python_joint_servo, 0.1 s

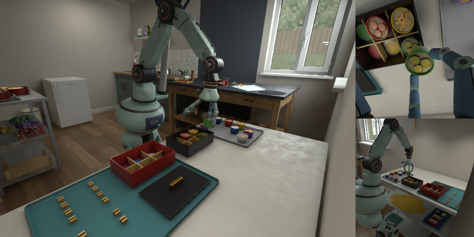R joints -4 23 109 -4 43 -39, 435 17 918, -5 -4 -100, 70 71 -7, 106, tips 0 -111 126, 31 18 147, -31 17 147. Torso joints 263. Base. Camera 882 -679 1194, -64 69 -33, 73 68 0
arm.servo_j([-0.061, 0.395, 1.899, -0.072, 0.754, -0.682])
arm.gripper.move(0.106)
arm.move_thumb(0.000, -0.111, 0.126)
arm.move_index(0.031, 0.018, 0.147)
arm.move_middle(-0.031, 0.017, 0.147)
torso.move(0.263)
base.move(0.000, 0.000, 0.000)

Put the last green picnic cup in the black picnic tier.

arm.servo_j([0.035, 0.358, 1.972, -0.081, 0.726, -0.772])
arm.gripper.move(0.091)
arm.move_thumb(0.000, -0.112, 0.126)
arm.move_index(0.021, 0.017, 0.145)
arm.move_middle(-0.022, 0.016, 0.145)
